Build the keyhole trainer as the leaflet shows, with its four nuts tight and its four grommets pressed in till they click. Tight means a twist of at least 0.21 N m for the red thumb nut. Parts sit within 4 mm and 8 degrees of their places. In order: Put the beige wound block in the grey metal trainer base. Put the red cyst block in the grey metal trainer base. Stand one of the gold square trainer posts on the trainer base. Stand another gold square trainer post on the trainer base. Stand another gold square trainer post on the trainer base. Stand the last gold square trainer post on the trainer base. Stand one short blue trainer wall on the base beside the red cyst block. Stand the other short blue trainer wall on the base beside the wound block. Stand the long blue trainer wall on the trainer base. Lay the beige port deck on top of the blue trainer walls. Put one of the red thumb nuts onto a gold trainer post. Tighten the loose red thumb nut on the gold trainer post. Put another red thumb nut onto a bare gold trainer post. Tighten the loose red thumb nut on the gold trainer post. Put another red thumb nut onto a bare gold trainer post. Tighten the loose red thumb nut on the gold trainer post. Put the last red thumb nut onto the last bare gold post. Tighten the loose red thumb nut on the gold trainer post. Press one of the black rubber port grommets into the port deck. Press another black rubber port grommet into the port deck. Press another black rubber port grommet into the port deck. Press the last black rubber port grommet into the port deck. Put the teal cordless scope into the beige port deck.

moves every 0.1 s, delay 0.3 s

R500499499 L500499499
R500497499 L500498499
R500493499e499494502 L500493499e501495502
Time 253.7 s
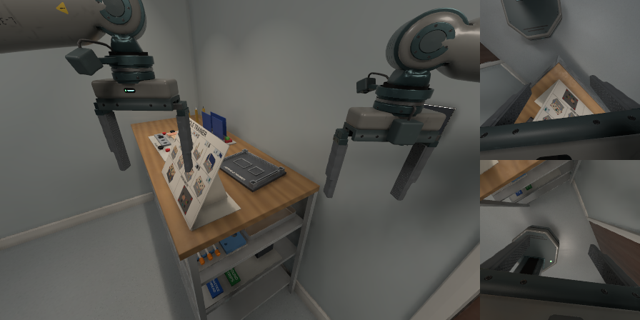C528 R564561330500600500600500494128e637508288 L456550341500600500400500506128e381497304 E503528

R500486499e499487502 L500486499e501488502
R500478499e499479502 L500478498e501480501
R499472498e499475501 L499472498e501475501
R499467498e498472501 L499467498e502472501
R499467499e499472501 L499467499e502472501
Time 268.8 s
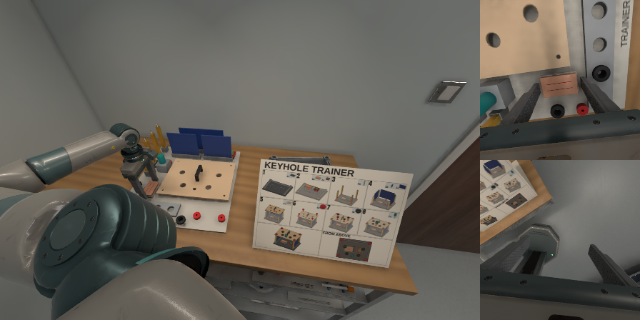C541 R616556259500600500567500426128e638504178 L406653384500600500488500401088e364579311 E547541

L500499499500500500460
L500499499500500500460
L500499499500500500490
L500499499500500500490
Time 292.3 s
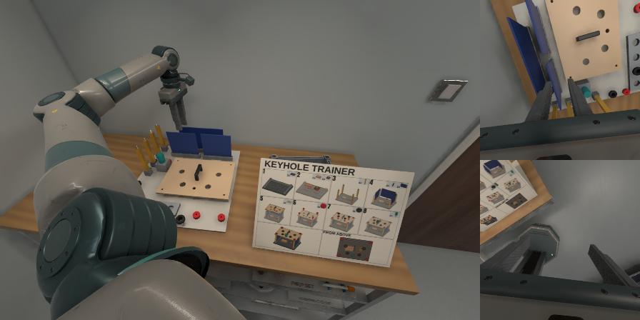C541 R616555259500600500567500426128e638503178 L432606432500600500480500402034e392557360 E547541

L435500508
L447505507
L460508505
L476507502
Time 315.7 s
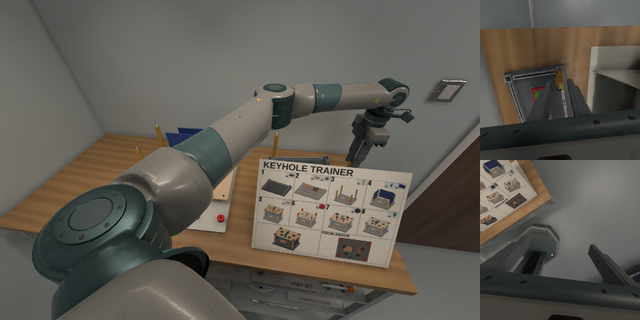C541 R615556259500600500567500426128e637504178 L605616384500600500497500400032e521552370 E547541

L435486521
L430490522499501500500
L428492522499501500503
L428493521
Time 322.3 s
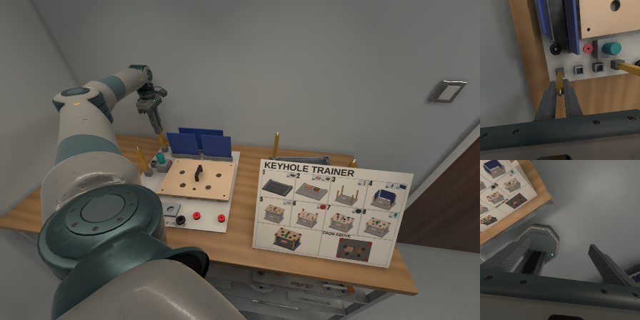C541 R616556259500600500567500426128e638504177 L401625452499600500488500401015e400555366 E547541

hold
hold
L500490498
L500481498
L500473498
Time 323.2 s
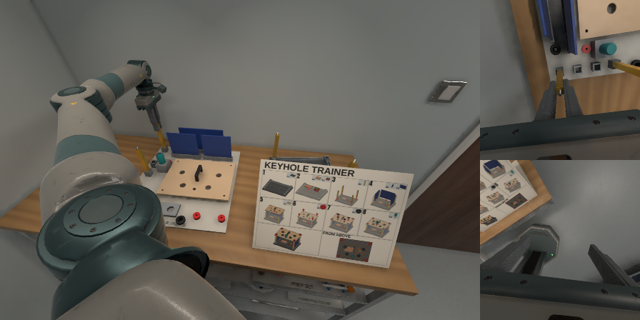C541 R616556259500600500567500426128e638504177 L402619451499600500488500401015e400554366 E547541

L512458462
L522468450500499499500
L533477443e465499468
L543487440499499499500e470503470
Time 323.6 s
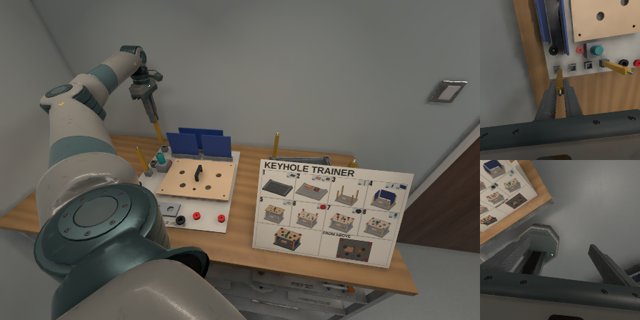C541 R616556259500600500567500426128e638504177 L403605446499600501488500401015e394552361 E547541

L550493441499499499500
L554499444
L557501447499498499500
L559503450
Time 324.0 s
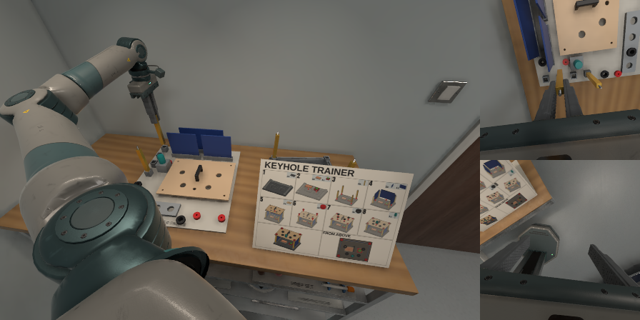C541 R616556259500600500567500426128e638504178 L415600429499600502489501401015e383552351 E547541

L561504452
L563505454498499499500
L565506456498499499500
L566506459499498499500
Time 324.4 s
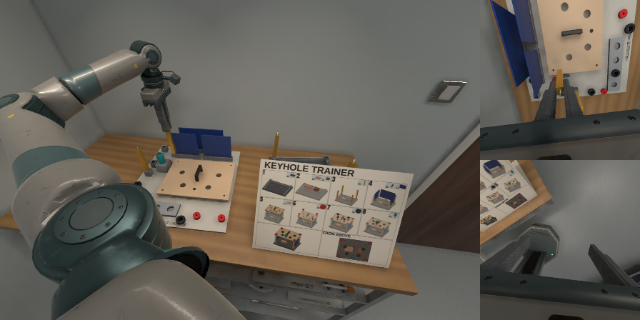C541 R616556259500600500567500426128e638504178 L433601413499600502491502400015e381551348 E547541

L567507461
L569507463
L569507465499499499500
L570507468
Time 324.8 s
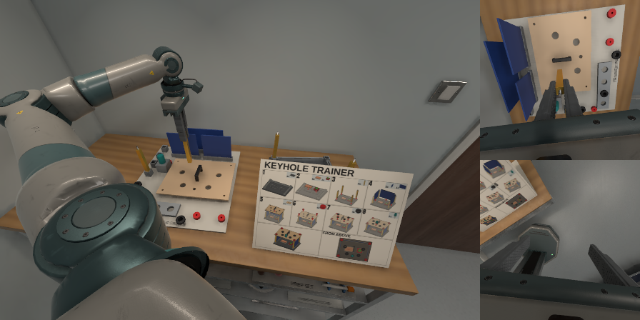C541 R616556259500600500567500426128e638504178 L453603400499600501493501400015e385551353 E547541

L571507470499498499500
Re500500502 L571507472e552503539
L572507474
L572506477500499499500
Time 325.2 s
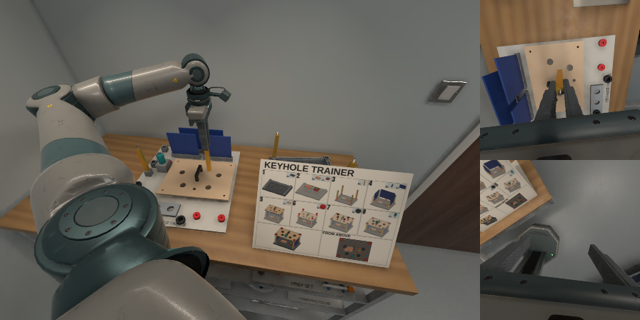C541 R616556259500600500567500426128e638504178 L475605390499600501494501400015e396552364 E547541

L573506480
L573506483500499500500
L574507486500498500500
L574507490
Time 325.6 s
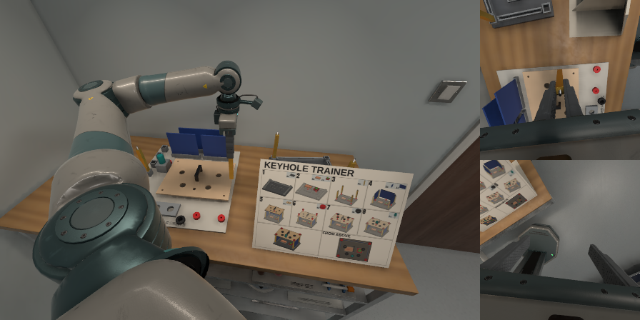C541 R616556259500600500567500426128e638504178 L498608383499600500495500400015e415553376 E547541

L574507495e574502521
L571507502
L566508508
L552511512
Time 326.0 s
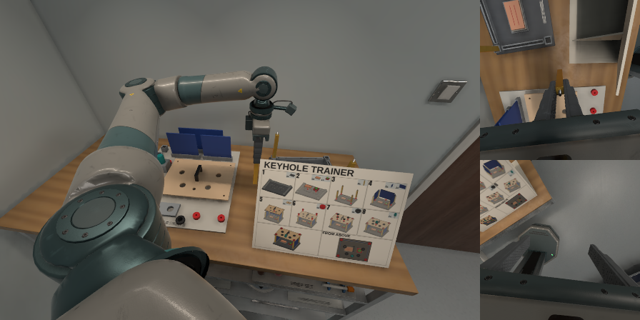C541 R616556259500600500567500426128e637504178 L522611380499600500497500400015e438554384 E547541

L536513513
L520510510
hold
L502501502
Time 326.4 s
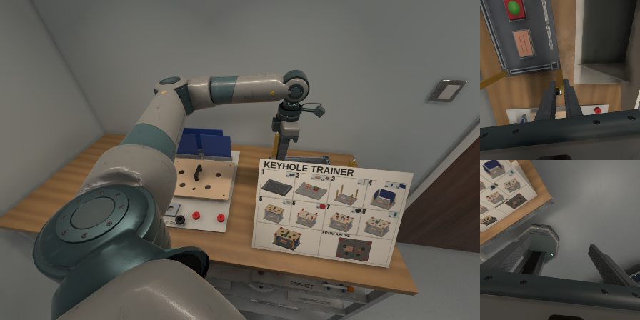C541 R616556259500600500567500426128e637503178 L540614383499600500497500400015e456555387 E547541

hold
hold
hold
hold
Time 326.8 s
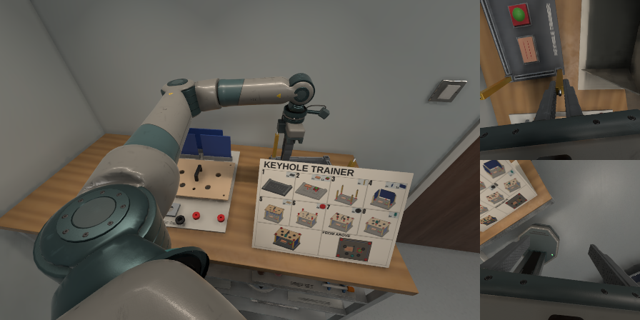C541 R616556259500600500567500426128e637503177 L542615385499600500497500400015e458556387 E547541

hold
L499499500
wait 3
L498500500500499499500
L498501501
L498503501
L498504500
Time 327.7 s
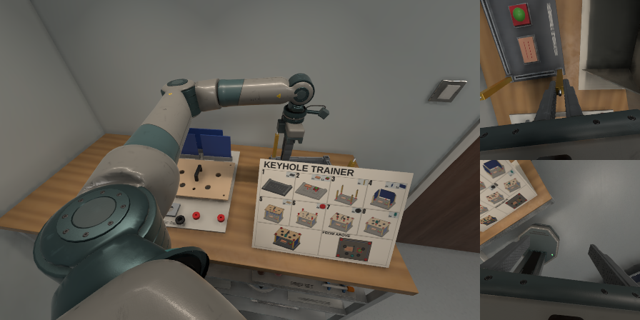C541 R616556259500600500567500426128e637503177 L542616385499600500497500400015e458556387 E547541

L499506499
L499507499
L499510499
L499513499
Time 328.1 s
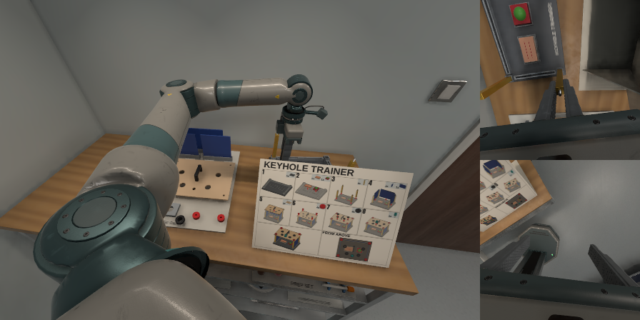C541 R616556259500600500567500426128e637503177 L542617386500600500498500400015e457557387 E547541

L500513499
L500510499
hold
hold
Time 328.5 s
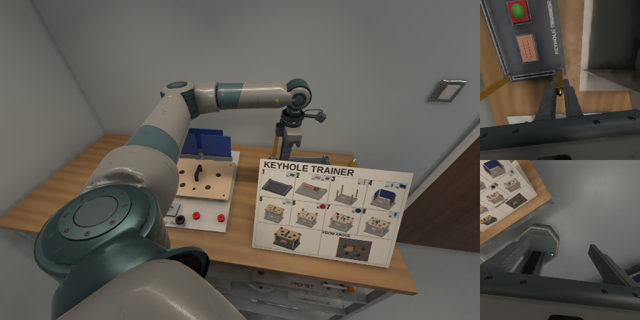C541 R616556259500600500567500426128e637503178 L542621386500600500498500400015e457559387 E547541

hold
hold
L500499499500500499517
hold
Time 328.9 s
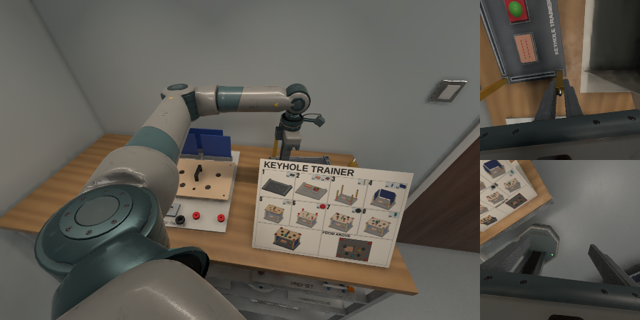C541 R616556259500600500567500426128e637503178 L542623386500600500498500400015e457559387 E547541

hold
hold
hold
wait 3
R499497499e501498502 L500497499e502497500
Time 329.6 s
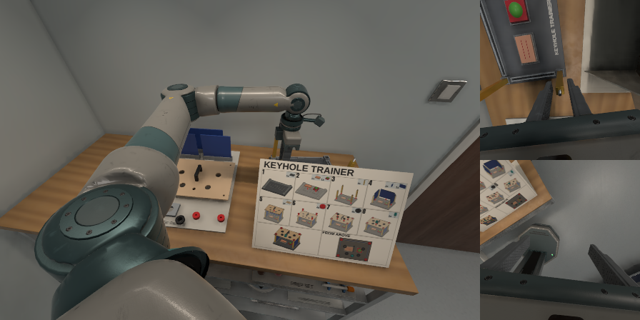C541 R616556259500600500567500426128e637503178 L542623386500600500498500400032e456559387 E547541

R499491499e501492502 L500491499e503491500
R499483499e501484502 L500482499e503483500
R499474498e500477502 L499473499e503476500
R499467498e500473502 L499467498e503472500
R499466498e500472502 L499467498e503471500
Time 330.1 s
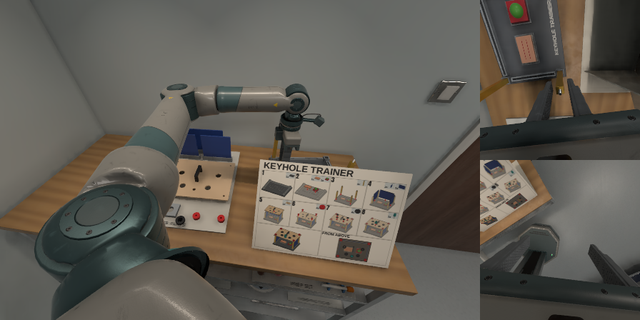C541 R616556259500600500567500426128e637503177 L542623386500600500498500400032e456559387 E547541

R499470499e501472503 L499470499e503473500
R500470499e501472503 L499470499e503472500
R500470500e501471502 L500470499e503472500
R499473499e501472502 L500473499e503472500
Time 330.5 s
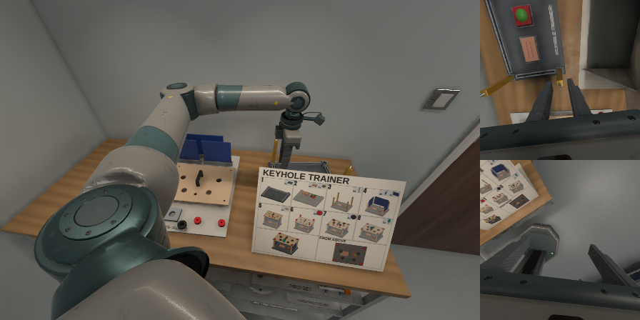C541 R616555259500600500567500426128e637503178 L542622385500600500498500400032e456559387 E547541

R499480499e502477502 L499480499e502477500
L499489499
hold
hold
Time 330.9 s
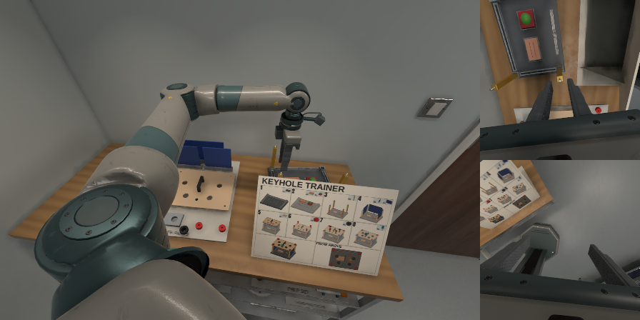C541 R616556259500600500567500426128e637503178 L542623385500600500498500400032e456559387 E547541

hold
hold
hold
B502498500
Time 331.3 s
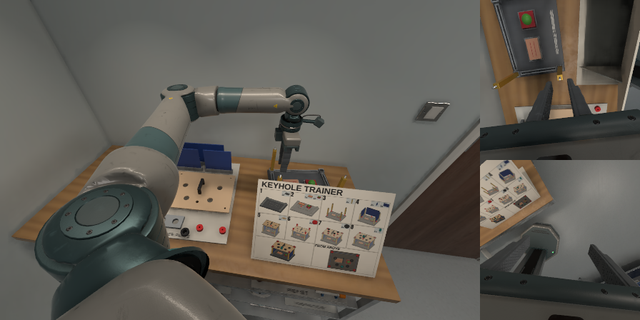C541 R616557259500600500567500426128e637504177 L542624385500600500498500400032e456560387 E547541

B509490499
B519479498
B529469498
B535463497
B538459497
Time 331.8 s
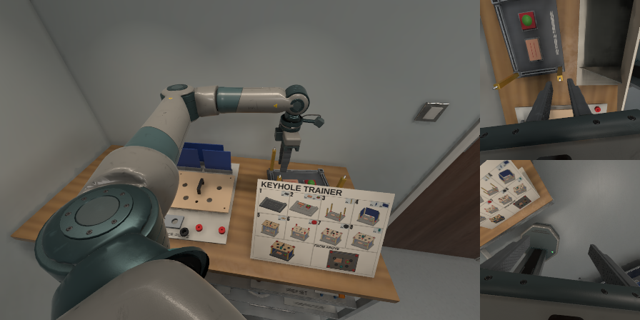C541 R616556259501600500567500426128e642504177 L543623386501600500498500400032e461560386 E547541

B537460497
B532466498
B524475498
B514485498
